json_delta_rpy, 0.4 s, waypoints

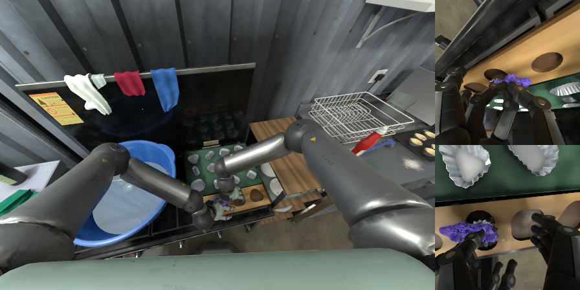R 400 -82 737, 3 -16 -99, 18 -97 16, 83, tips 0 -50 145, 23 50 147, 0 50 147, -23 50 147. L 368 -14 751, 44 -24 -86, 49 87 1, 0, tips 0 9 145, 23 -77 145, 0 -6 148, -23 -77 145. Base. Head -2 50. Camera 131 -3 1517, 64 -2 -77, -3 -100 0

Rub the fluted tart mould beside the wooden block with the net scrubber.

{"right": {"position": {"x": 3.3, "y": -21.4, "z": -2.6}, "rotation": {"roll": -0.8, "pitch": -0.1, "yaw": 0.0}, "grip": 0.68, "thumb": {"thumb_x": 0.0, "thumb_y": -2.5, "thumb_z": 0.0}, "index": {"index_x": 0.0, "index_y": 0.3, "index_z": 0.0}, "middle": {"middle_x": 0.0, "middle_y": 0.7, "middle_z": -0.1}, "ring": {"ring_x": 0.0, "ring_y": 0.3, "ring_z": 0.0}}, "left": {"position": {"x": 2.9, "y": -18.6, "z": -0.2}, "rotation": {"roll": 0.0, "pitch": 0.0, "yaw": -0.1}, "thumb": {"thumb_x": 0.0, "thumb_y": -31.1, "thumb_z": -20.3}, "index": {"index_x": 0.0, "index_y": -0.1, "index_z": -0.1}, "middle": {"middle_x": 0.0, "middle_y": 45.0, "middle_z": -35.5}, "ring": {"ring_x": 0.0, "ring_y": -0.1, "ring_z": -0.1}}}
